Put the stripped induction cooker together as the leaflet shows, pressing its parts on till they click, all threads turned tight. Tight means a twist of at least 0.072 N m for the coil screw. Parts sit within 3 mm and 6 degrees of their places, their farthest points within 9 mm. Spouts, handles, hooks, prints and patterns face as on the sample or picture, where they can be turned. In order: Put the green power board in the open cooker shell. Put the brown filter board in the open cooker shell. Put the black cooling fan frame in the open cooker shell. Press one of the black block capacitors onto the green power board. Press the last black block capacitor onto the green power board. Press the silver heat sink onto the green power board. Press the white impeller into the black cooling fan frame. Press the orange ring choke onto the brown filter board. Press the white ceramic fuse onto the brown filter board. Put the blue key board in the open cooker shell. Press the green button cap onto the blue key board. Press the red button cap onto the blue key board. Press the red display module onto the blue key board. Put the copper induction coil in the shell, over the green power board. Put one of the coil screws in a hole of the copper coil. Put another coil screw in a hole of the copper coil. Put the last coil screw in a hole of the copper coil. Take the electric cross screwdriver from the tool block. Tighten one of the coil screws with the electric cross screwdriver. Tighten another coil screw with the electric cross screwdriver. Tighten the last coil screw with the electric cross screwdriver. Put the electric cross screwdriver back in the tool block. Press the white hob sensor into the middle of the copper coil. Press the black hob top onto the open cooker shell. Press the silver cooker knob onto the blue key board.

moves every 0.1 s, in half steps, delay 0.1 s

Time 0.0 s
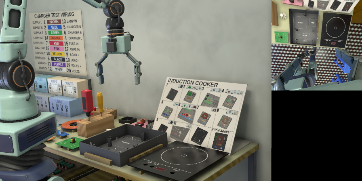C513 R478575610500600500592500461138e405465581

hold
R500506500
R500518500e500518500
R500536500e500536500
R500546500e502544501
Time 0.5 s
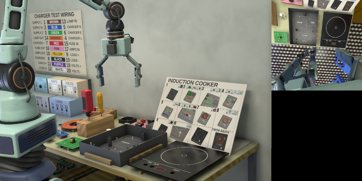C513 R478579610500600500592500461138e405467581

R500550500e502542504
R500546500e502542501
R500536500e498540496
R500522500e494536494
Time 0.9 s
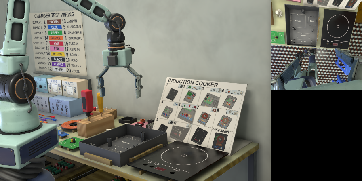C513 R478589610500600500592500461138e406476582

hold
hold
hold
hold
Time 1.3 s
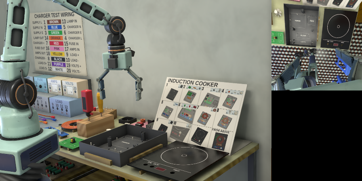C513 R478590610500600500592500461138e405481581

hold
B501501499
B502504497
B505509493
B508514488
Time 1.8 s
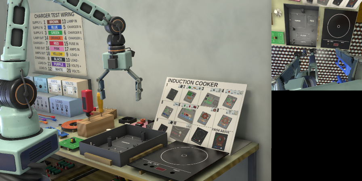C513 R478591610500600500592500461138e405481582

B512519484
B514523480
B516526477
B518530474
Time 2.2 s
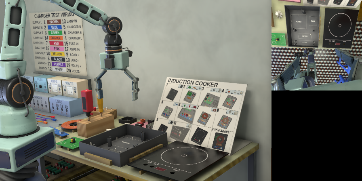C513 R474591614500600500590500456138e399481591

B520533472
B522534470
B522535469
B522536469
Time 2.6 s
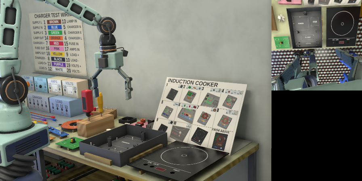C513 R469591619500600500586500449138e393481601

B522536469
B523535469
B522534470
B519531473
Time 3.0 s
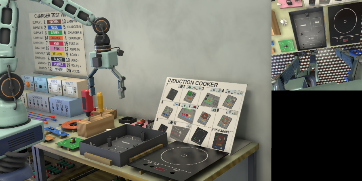C513 R463591627500600500581500441138e386481616

B517529475
B516526478
B514522481
B511518484
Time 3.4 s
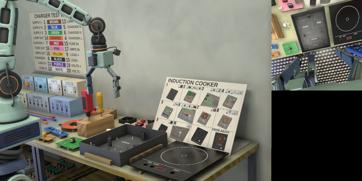C513 R459591633500600500576500435138e381481628

B508514488
B505509493
B502503497
hold
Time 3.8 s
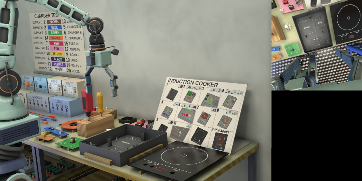C513 R457591637500600500574500432138e379481634

hold
hold
hold
R496494502
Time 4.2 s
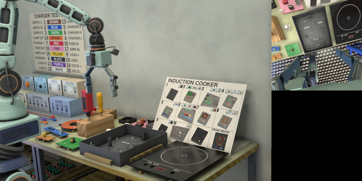C513 R458591636500600500573500432138e379481634

R490490510
R474506526499500502500
R460530542496500502460
R451550550496500502460
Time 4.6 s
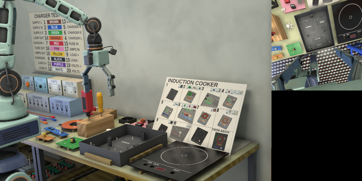C513 R454591640499600499573500432138e377480634

R442560557496500502460
R440566558497500505460
R441566559497500505460
R441566559498500503460
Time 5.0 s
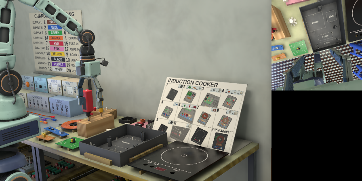C513 R440607654496600495573500432092e378481637

R440564558498500503460
R440566558498500503460
R441568559498500503473
R443568555497500505500
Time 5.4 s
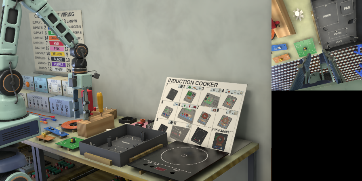C513 R429619666494600493573499432041e381482643

R447568553497500505500
R457570543
R469564531500500500500
R481548517
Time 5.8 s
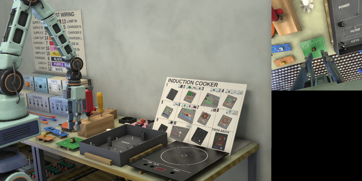C513 R418634676492599490574499432036e388487657

R493530508
R499514502
hold
hold
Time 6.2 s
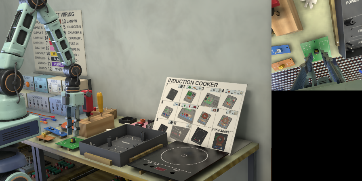C513 R416640677492599491574499432036e392491663

hold
hold
R500506500
R498514499
R498524499
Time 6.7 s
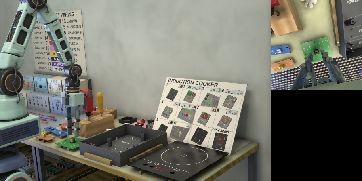C513 R416641677492599491573500432036e393491664

R499532497
R500528500
R500518500
R500508500
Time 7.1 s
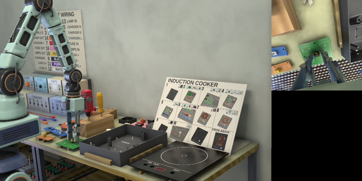C513 R416647677492599491574500432036e397494667

hold
hold
R500500500500500500475
hold
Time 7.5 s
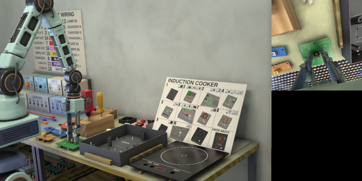C513 R416648677492599491574500432036e398495668

hold
hold
hold
hold
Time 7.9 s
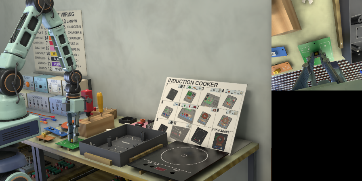C513 R416648677492599491574500432021e398495668

hold
hold
R500486500
R504470500
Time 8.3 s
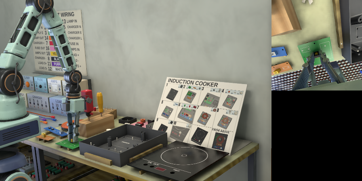C513 R416647677492599491574500432021e398495668

R516450500
R533434498
R563436499
R589446498
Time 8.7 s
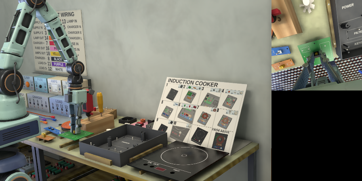C513 R424634677492599491574500432021e392489659

R603464497
R610476496
R610484496
R612484497
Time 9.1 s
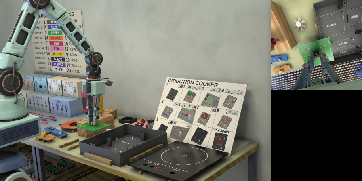C513 R444628676491599491574500432021e398491659

R613486495
R609496495
R596526497
R579556499
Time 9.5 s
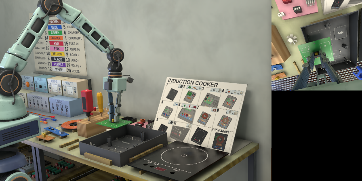C513 R471628675491599491573500432021e414501661

R548576500
R519580499
R502564501
R497540501
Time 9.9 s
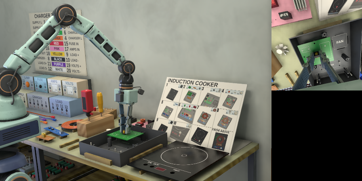C513 R477642675491599491573500432021e423510664

R497516501
hold
hold
R500502500
R501504503
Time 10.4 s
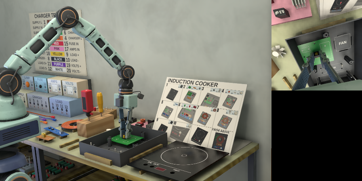C513 R477646675492599491573500432021e425512665

R501506503
R500508500
R498508499
R500508500
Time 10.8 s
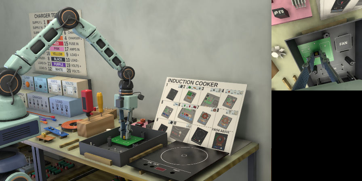C513 R477647675492599491573500432021e425513665

R500508500
R500508500
hold
R500502500
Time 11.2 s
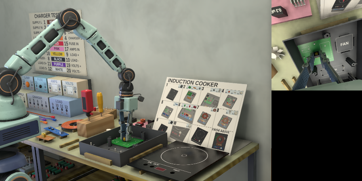C513 R477649675492599491573500432021e426514666

hold
hold
R500502500500500500510
R500502500500500500509
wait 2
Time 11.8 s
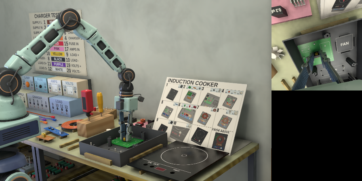C513 R477649675492599491573500432030e426514666

hold
hold
R500488500
R497474501
R487452502
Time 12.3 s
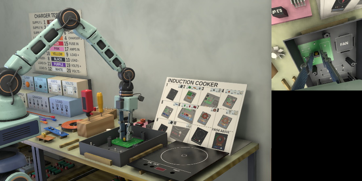C513 R477648675492599491573500432030e426514666

R474438506
R447440516501500498500
R418452523503500499504
R402474527503498499500e430452502
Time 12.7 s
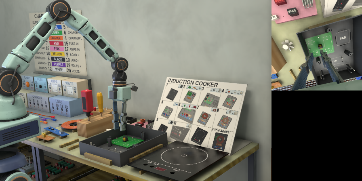C513 R468636678493599492573500432030e417505664

R397490527503498499500
R396500529
R398500530503500499500
R395500530503498499500
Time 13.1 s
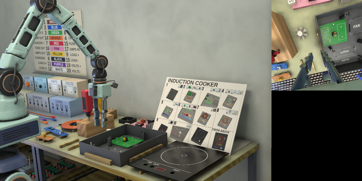C513 R443633684495600494574500433034e400494664

R394500529503498499500
R396502529503498499500
R394502529503500499500
R396500529503500499500
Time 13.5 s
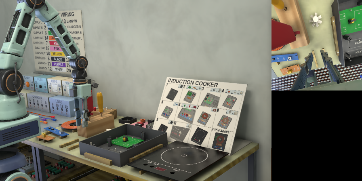C513 R420634691497600496575500434034e388489663

R394500529503498499500
R396500529503498499500
R395500530503498499500
R396504529503498499500
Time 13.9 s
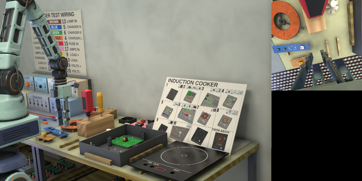C513 R400634697499600497575499434034e379487663

R397508527503498499500
R410520525503500499500
R431530521503500499500
R456532512
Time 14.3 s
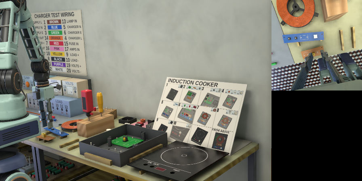C513 R380637702501600499576499435034e369487666

R481526505
R497514501
hold
R500500500
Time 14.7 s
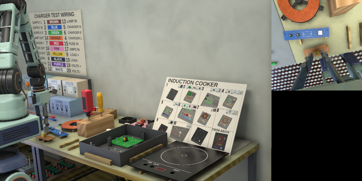C513 R376641703500600500576499435034e367490672

hold
R500502500
R500514500
R500526500
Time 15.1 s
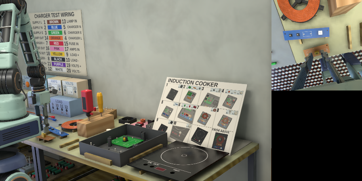C513 R375643703500600500576500435034e368490673

R500530500
R500528500
R500518500
hold
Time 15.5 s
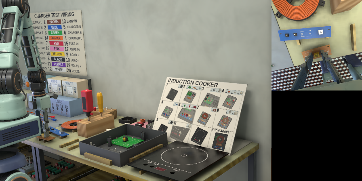C513 R375648703500600499576500435034e369493678

hold
R500498500502500501475
hold
R500500500500500500500
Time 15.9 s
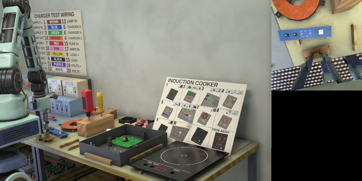C513 R375648703500600500576500435030e370494679

hold
hold
hold
hold
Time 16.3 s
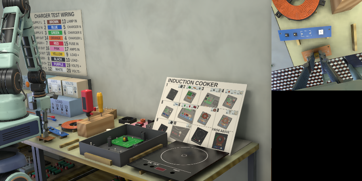C513 R375648703500600500576500435019e370494679

hold
R500490500
R503476499
R514454496
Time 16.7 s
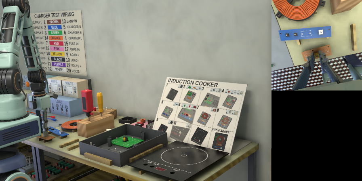C513 R376646703500600500576500435018e369492676

R529440489
R555446481
R582458473
R596478469498502499500
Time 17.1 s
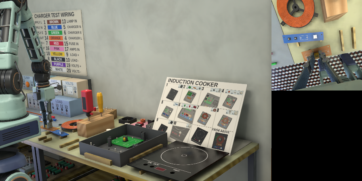C513 R384635700500600501576501435018e371487665

R601492468
R601498468498502499500
R600500465
R599500460
